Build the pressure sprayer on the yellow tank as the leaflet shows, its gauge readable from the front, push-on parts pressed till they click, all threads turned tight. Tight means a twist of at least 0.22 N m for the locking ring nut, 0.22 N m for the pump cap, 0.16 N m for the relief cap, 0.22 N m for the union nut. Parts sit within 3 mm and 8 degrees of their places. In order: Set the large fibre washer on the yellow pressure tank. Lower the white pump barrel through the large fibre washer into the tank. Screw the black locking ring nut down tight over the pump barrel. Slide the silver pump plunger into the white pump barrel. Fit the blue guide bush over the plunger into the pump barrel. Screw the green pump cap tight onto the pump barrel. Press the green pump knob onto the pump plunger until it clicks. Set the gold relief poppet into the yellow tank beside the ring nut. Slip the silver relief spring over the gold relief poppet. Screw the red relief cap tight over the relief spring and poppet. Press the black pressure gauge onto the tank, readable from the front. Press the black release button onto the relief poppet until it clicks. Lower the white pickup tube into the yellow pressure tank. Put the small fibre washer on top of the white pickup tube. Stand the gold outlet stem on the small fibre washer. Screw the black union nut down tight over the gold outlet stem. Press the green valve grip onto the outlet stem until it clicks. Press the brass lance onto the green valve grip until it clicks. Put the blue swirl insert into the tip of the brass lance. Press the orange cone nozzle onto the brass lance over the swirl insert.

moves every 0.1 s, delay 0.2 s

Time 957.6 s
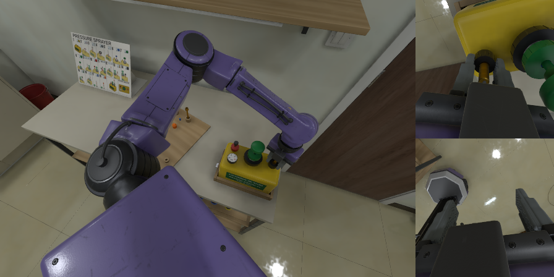C556 R665574188500600499567500426094e583512205 L565647321500600501430500571032e493558348 E548556

hold
hold
L500500500
L500500500500499500500
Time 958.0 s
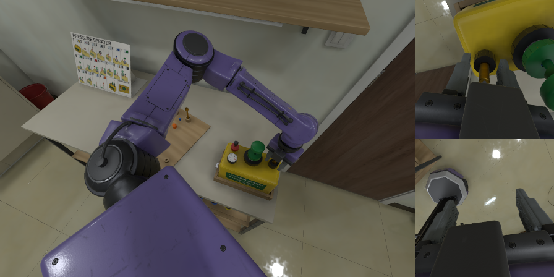C556 R665575188500600500567500426094e583512205 L565647321500600501431500572044e493558348 E548556

L500498500500490500500e499499500
L500496500500477499500
L500493500500461499500
L500491500500448499500e503482494
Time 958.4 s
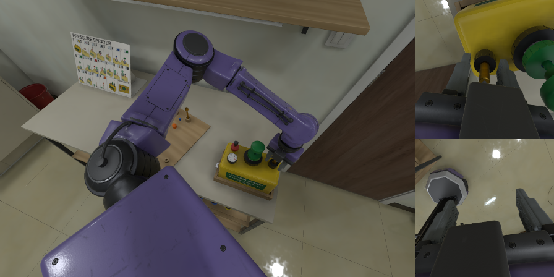C556 R665574188500600499567500426094e583512205 L565646321500600501426500568044e493558348 E548556

L500489500500440500500e503480493
L499489500499437500500
L499489500499437500500
L500489500499437499500
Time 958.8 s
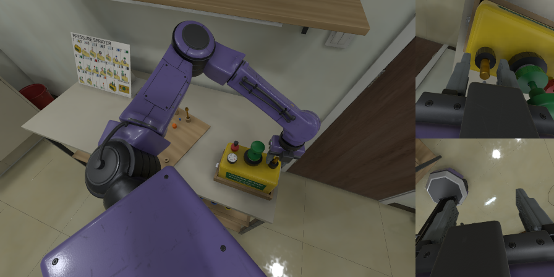C556 R665575188500600500567500426094e583512205 L565643321501600501401501511044e493553346 E548556

L500489500500437500500e505475486
L500489500500437500500e504476486
L500489500500437500500e505477484
L500489500500437500500e505475482
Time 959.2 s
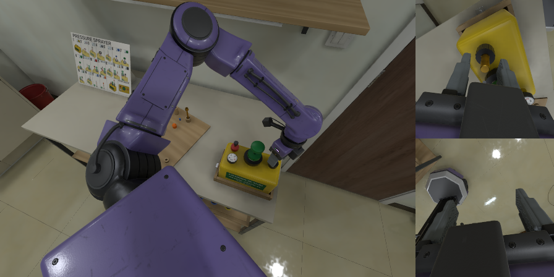C556 R665575188500600499567500426094e583512205 L565640321501600501421501438044e494543342 E548556

L500490500499437500500e505475480
L500490500499439499500e505475479
L500491500500448499500e504479481
L499493500500460500500
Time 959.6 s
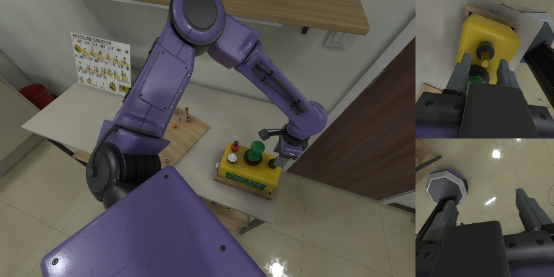C556 R665575188500600499567500426094e583512205 L565636321500600500487500401044e496535335 E548556

L500496500500476500500
hold
hold
hold
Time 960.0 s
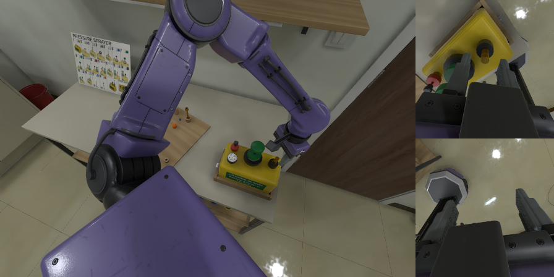C556 R665575188500600500567500426094e583512205 L565634321501600501533500406044e497529330 E548556

hold
L496489504500500500481
L492478509500499500500
L483469521500498499500
L473469531500497499500e458488510
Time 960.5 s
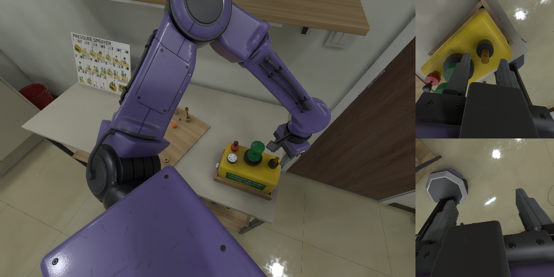C556 R665575188500600500567500426094e583512205 L565633321501600501533500406043e497528329 E548556

L462474539500496499500e449492513
L455482541500496500500e446496513
L449492541500496500500e445500512
L447499540501496500500e446504511
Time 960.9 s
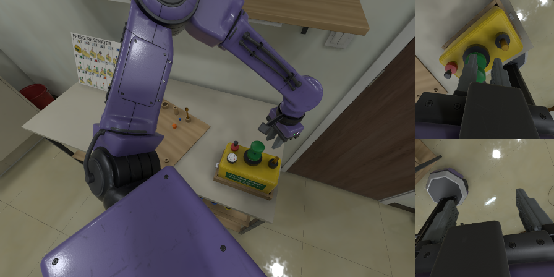C556 R665575188499600500567500426094e583512205 L556622331502600501537500407025e483524332 E548556

L446506537501496500500e446507509
L445510536501495500500e447511507
L444513535501495500500
L444515534501494499500
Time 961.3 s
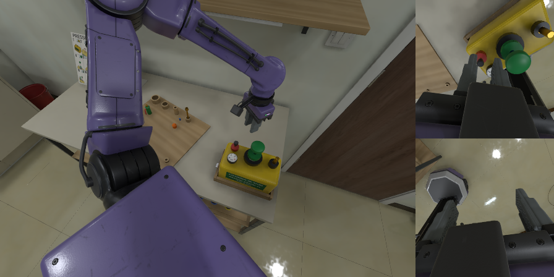C556 R665574188499600500567500426094e583512205 L538620345503600501541500409025e464525336 E548556

L444516534501494499500e450518499
L444518533501494499500e457513494
L445519531500495500500e488483481
L444518532501494500500e514463473
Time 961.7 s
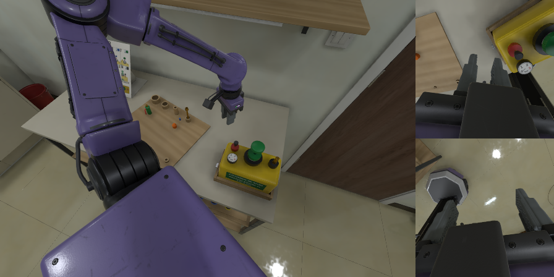C556 R665574188499600500567500426094e583512205 L519625357505600502547500412025e445530337 E548556

L444516535502493500500e523462475
L445514535502493499500e514480485
L445515535502493499500e504494495
L443516535502493499500e496502501
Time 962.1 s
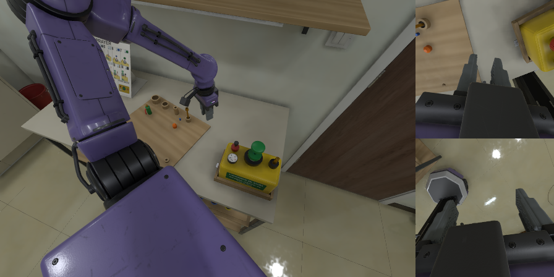C556 R665574188500600500567500426094e583512205 L499632368506600503554499416025e444523330 E548556

L443516535501494499500e492508505
L444516534501494499500e489512507
L446515534501494500500e490515509
L446514534501494500500e493515511
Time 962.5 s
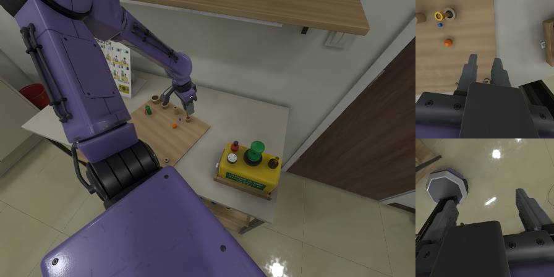C556 R665574188500600500567500426094e583512204 L480638381508600505560499420025e443523329 E548556

L446515534501494500500e497516514
L445515535501495499500e499518515
L445516536501495499500e499522517
L446516536501495500500e499526518
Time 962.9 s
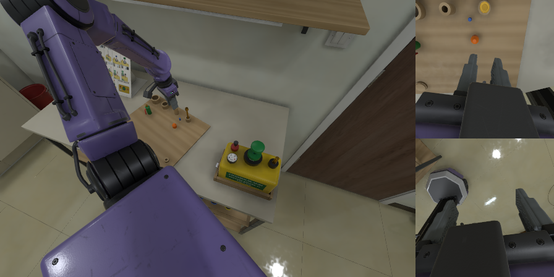C556 R665575188500600500567500426094e583512205 L460643393508599506566499425025e439528334 E548556

L447517536502495500500e499530520
L448518535502496500500e495536519
L449521535502496499500
L452525533501497499500
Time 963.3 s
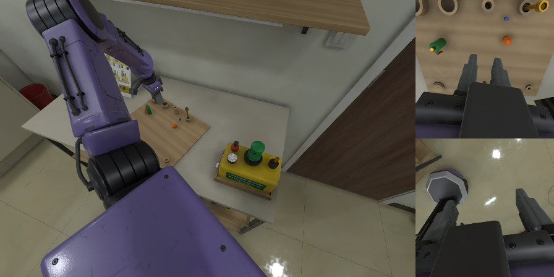C556 R665574188500600500567500426094e583512205 L441648406509599508571499429025e439537340 E548556

L460527528501497500500
L469528521501497500500
L480526513
L489522507501498500500
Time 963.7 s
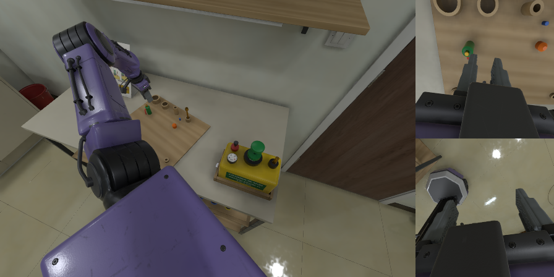C556 R665574188500600500567500426094e583512205 L424656418510599509573499432025e434555345 E548556

L495514503
hold
hold
hold
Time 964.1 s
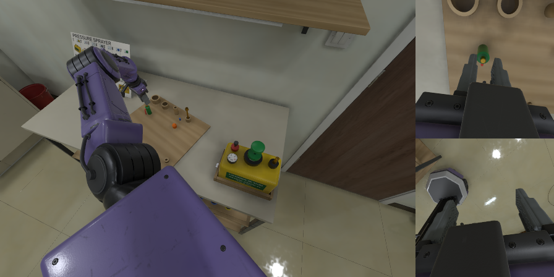C556 R665574188500600500567500426094e583512205 L418665421509599510575500434025e431567346 E548556

hold
hold
hold
L501499500
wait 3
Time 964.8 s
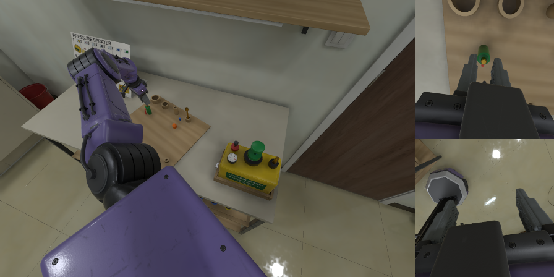C556 R665574188500600499567500426094e583512205 L418665422509599510575500434025e431567346 E548556

L499508499
L499515499
L499519498
L499517499
L499512500
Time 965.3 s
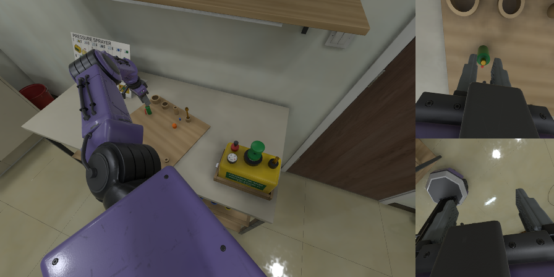C556 R665574188500600500567500426094e583512205 L418667422509599510575500434025e431569347 E548556

hold
L500501500
hold
hold
